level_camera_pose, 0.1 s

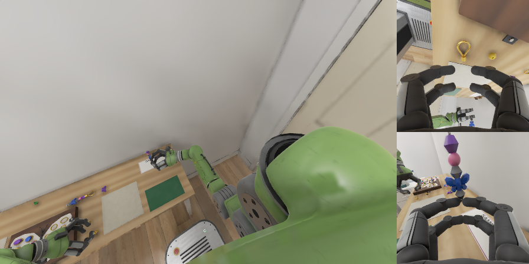R -267 689 365, -98 16 -10, -9 10 99, 3, tips 18 -11 131, 18 7 131, -18 6 130, -18 -6 130. L -489 747 43, 36 85 37, -72 0 70, 26, tips 18 21 131, 18 -21 130, -18 -21 131, -18 21 131. Base. Camera 800, 0 76 65, 100 0 0
R433672341402516490491510599003t500500500i500500500m500500500r500500500 L378687261536585537428500570026t500500500i500500500m500500500r500500500 B500500500

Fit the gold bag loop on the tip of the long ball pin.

R433672341402516490491510599000t500509494i498487491m500489494r500512493 L378690262536585538427500568026
